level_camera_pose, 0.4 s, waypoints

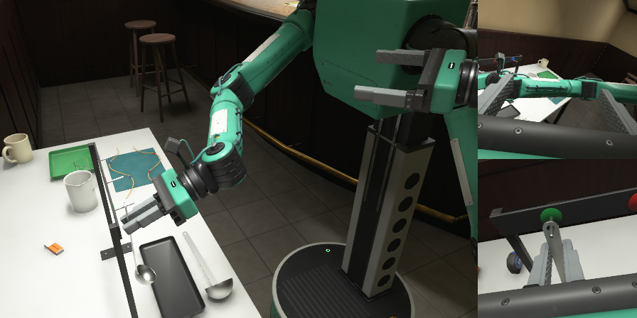R -208 461 530, -85 36 -39, -42 1 91, 15. L 214 195 579, -85 7 52, 50 -22 84, 110. Camera 749, 0 52 85, 100 1 0
R448615383415536461458501591015 L553549395415507552550478584110

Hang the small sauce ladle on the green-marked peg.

R447616382415536460458501591000 L553549395415507552550479584110
